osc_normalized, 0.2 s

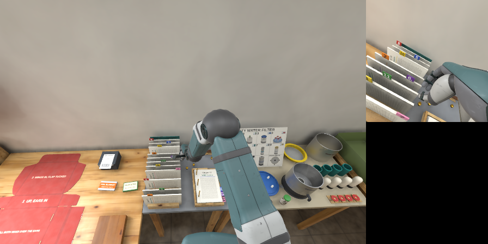R 561 278 196, -5 25 -97, 99 12 -2, 13, tips 15 33 124, 21 61 125, 5 61 125. Base. Camera 21 186 1028, 71 11 -70, 15 -99 0

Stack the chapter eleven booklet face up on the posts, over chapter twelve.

[0.009, 0.031, -0.014, -0.033, -0.015, 0.072, 0.72, 0.000, 0.000, 0.000, 0.000, 0.000, 0.000, 0.000, 0.000, 0.000, 0.000, 0.000, 0.000]
